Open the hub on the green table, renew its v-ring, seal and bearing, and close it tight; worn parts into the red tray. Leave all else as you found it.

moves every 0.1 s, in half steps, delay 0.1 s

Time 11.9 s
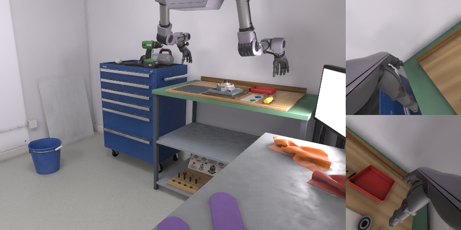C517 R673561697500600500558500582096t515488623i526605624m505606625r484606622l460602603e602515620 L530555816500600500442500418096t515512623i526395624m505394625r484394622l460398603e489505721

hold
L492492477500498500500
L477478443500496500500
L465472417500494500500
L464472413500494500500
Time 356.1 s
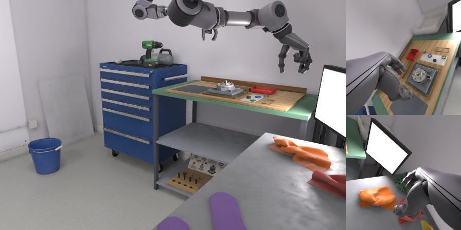C517 R617530512500600500600500507057t515511624i524583626m505583625r489540566l473537560e513480490 L557506692499600500409500459054t515488625i524418625m505419625r489460566l473462559e454466687

B491500540
L500500500 B490500545
B489501550
B488500554
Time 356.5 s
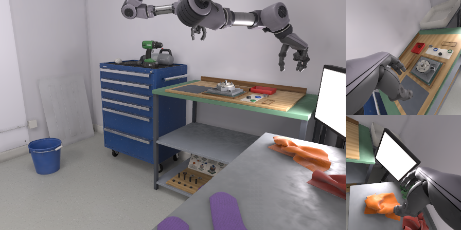C517 R621530526500600500598500519057t515511624i524583626m505583625r489540566l473537560e520480491 L539506698499600500414500448054t515488625i524418625m505419625r489460566l473462559e439466680

B487500557
B486500560
B486501563
B485500567
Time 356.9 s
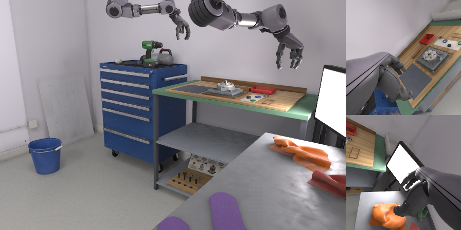C517 R624530546500600500593500536057t515511624i524583626m505583625r489540566l473537560e530480494 L514506701499600500424500435054t515488625i524418625m505419625r489460566l473462559e419465667

B484500570
B484500573
B483500576
B483500578
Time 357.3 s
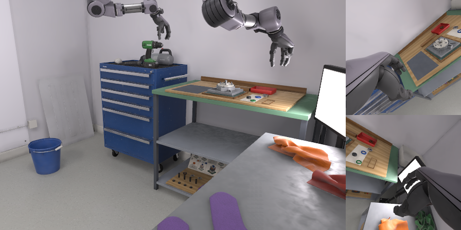C517 R624531571500600500584500555057t515511624i524583626m505583625r489540566l473537560e542480501 L483506700499600500440500420054t515488625i524418625m505419625r489460566l473462559e397465647

B482500578
B482500581
B481500584
B481500585
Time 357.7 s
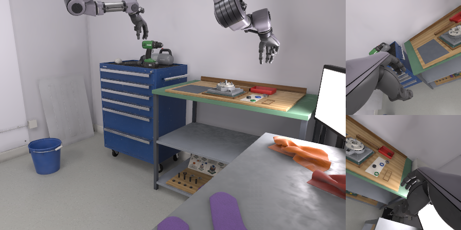C517 R616531598500600500568500573057t515511624i524583626m505583625r489540566l473537560e554480510 L449506690499600500460500408054t515488625i524418625m505419625r489460566l473462559e379465619

B481500585
B481500586
B480500589
B480499589
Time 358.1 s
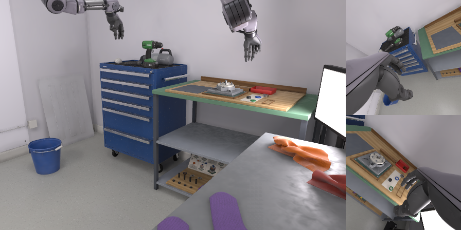C517 R602530625500600500548500588057t515511624i524583626m505583625r489540566l473537560e563480524 L417506671499600500485500401054t515488625i524418625m505419625r489460566l473462559e366465585

B480499590
B481500588
B481500589
B480500589
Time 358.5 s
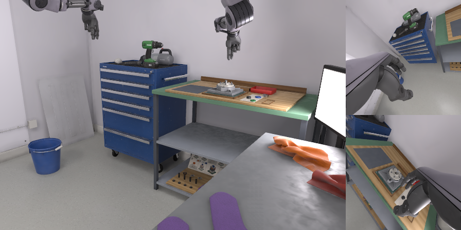C517 R580530648500600500523500597057t515511624i524583626m505583625r489540566l473537560e569480540 L389506643500600500512500401054t515488625i524418625m505419625r489460566l473462559e363465547

B480500587
B480500588
B481500586
B482500585
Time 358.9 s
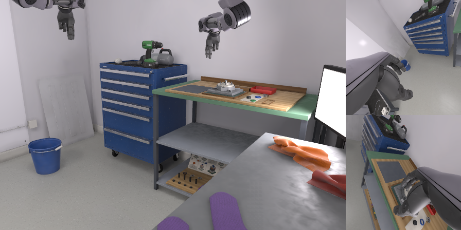C517 R553531663500600500497500600057t515511624i524583626m505583625r489540566l473537560e571480557 L370506610500600500537500407054t515488625i524418625m505419625r489460566l473462559e370465510

B482500583
B482500582
B482500580
B482500578
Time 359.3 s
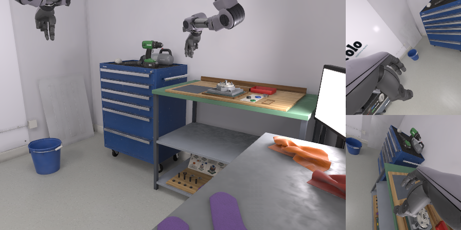C517 R525531672500600500473500596057t515511624i524583626m505583625r489540566l473537560e568480573 L360506575500600499558500419054t515488625i524418625m505419625r489460566l473462559e385465478

B482500577
B484500573
B485500571
B485500567
